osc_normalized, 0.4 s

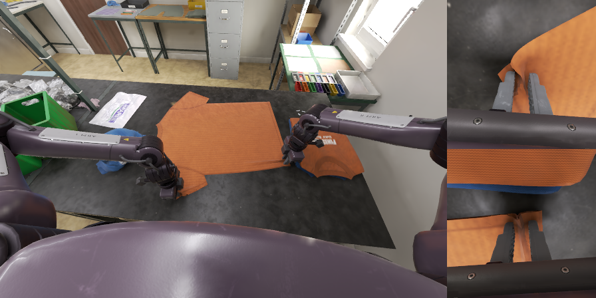R 508 -255 14, 1 0 -100, -99 -13 -1, 17. L 305 224 15, 0 0 -100, 99 14 0, 17. Base. Head 6 56. Camera 125 7 643, 55 6 -83, 10 -99 0

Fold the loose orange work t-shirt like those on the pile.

[0.002, -0.004, 0.000, 0.005, -0.010, 0.001, 0.78, 0.000, -0.004, -0.005, 0.000, 0.000, 0.000, 0.78, 0.000, 0.000, 0.000, 0.000, 0.000]
